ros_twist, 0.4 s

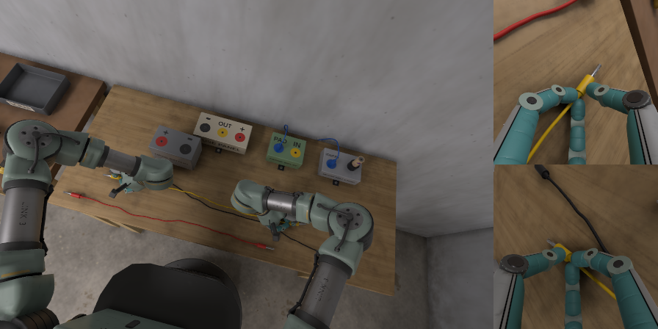R 440 -264 16, -1 -68 -73, 1 73 -68, 9, tips 0 -23 146, 8 -2 142, -6 -1 141. L 440 315 15, 1 68 -73, 2 73 68, 10, tips 0 23 147, 8 -1 143, -8 -1 143. Base. Camera 232 -69 898, 39 -1 -92, 24 -96 11

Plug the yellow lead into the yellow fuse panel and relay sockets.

right_twist: {linear: {x: 0.000, y: -0.001, z: 0.027}, angular: {x: 0.06, y: -0.01, z: -0.01}}
right_gripper: {position: 0.010}
right_thumb: {thumb_x: 0.000, thumb_y: 0.000, thumb_z: 0.000}
right_index: {index_x: 0.000, index_y: 0.000, index_z: 0.000}
right_middle: {middle_x: 0.000, middle_y: 0.000, middle_z: 0.000}
left_twist: {linear: {x: 0.000, y: -0.003, z: 0.034}, angular: {x: -0.06, y: -0.01, z: 0.02}}
left_gripper: {position: 0.007}
left_thumb: {thumb_x: 0.000, thumb_y: 0.000, thumb_z: 0.000}
left_index: {index_x: 0.000, index_y: 0.000, index_z: 0.000}
left_middle: {middle_x: 0.000, middle_y: 0.000, middle_z: 0.000}
cmd_vel: {linear: {x: 0.000, y: 0.000}, angular: {z: 0.000}}
